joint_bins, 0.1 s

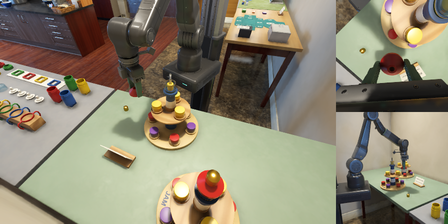R joints -15 30 94 0 56 27, 507 51 229, 0 0 -100, 21 98 0, 55. Torso joints 458. Base. Camera 799 498 626, -51 -48 -72, -66 75 -3

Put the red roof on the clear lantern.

120 119 125 126 139 123 100 128 128 128 128
